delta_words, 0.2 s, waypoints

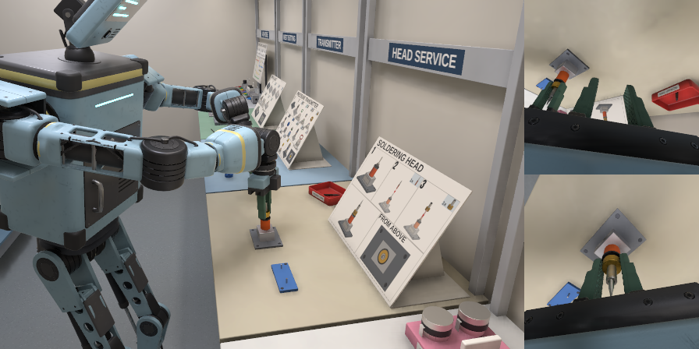R -6 506 1021, 0 100 -1, 40 1 92, 25. L -30 445 1218, 31 89 -34, 65 7 76, 38. Base. Camera 592, -1 36 93, 100 3 0

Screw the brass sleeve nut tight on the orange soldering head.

R near 1 cw 28 tipright 1 close 11 L right 0 B500500500
